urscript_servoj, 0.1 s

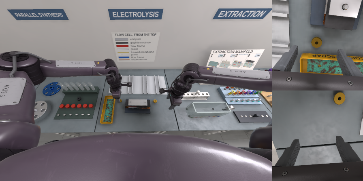R joints 95 56 -115 117 -70 -8 60, 391 -230 971, 0 0 -100, 100 0 0, 70. L joints 89 31 -112 98 -67 -4 66, 455 127 943, 0 -1 -100, -100 0 0, 76. Torso joints 849. Base. Head 0 57. Camera 126 0 1546, 54 0 -84, 0 -100 0
servoj([1.6525, 0.9705, -2.0109, 2.0490, -1.2157, -0.1316, 1.0438]) # right
rq_move(92) # right
servoj([1.5506, 0.5485, -1.9525, 1.7049, -1.1779, -0.0690, 1.1465]) # left
rq_move(79) # left
set_torso([0.849])
set_base([0.000, 0.000, 0.0000])
set_head([0.0014, 0.9994])

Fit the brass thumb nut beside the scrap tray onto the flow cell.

servoj([1.4801, 0.5370, -1.9826, 1.6354, -1.1123, -0.1084, 1.0934]) # left
set_head([0.0024, 0.9970])
